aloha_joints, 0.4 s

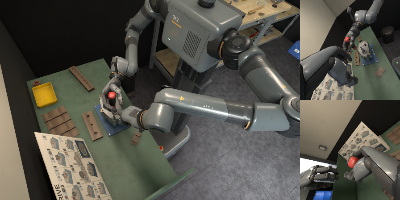R joints 2 39 -44 123 6 -18 131, 494 16 1148, 15 99 0, 92 -14 -37, 25, tips 17 26 124, 25 67 124, 6 68 125, -14 68 121. L joints 68 83 -70 125 110 -46 -29, 491 139 1164, 0 -1 -100, -22 97 -1, 58, tips 16 -9 124, 27 -84 125, 6 -84 125, -13 -40 67. Torso joints 842. Base. Camera 698 393 1807, -42 -39 -82, -77 62 10
[1.186, 1.457, -1.216, 2.175, 1.916, -0.808, -0.510, 0.60, 0.016, -0.009, 0.124, 0.027, -0.084, 0.125, 0.006, -0.084, 0.125, -0.013, -0.040, 0.067, 0.040, 0.684, -0.768, 2.141, 0.104, -0.318, 2.286, 0.26, 0.017, 0.026, 0.124, 0.025, 0.067, 0.124, 0.006, 0.068, 0.125, -0.014, 0.068, 0.121, 0.842, 0.000, 0.000, 0.000]

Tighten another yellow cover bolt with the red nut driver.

[1.185, 1.457, -1.217, 2.175, 1.915, -0.808, -0.510, 0.61, 0.017, -0.009, 0.123, 0.027, -0.084, 0.125, 0.006, -0.084, 0.125, -0.013, -0.040, 0.067, 0.661, 1.140, -1.292, 2.075, 0.611, 0.151, 2.230, 0.27, 0.017, 0.026, 0.124, 0.026, 0.068, 0.124, 0.006, 0.068, 0.125, -0.015, 0.068, 0.121, 0.843, 0.000, 0.000, 0.000]
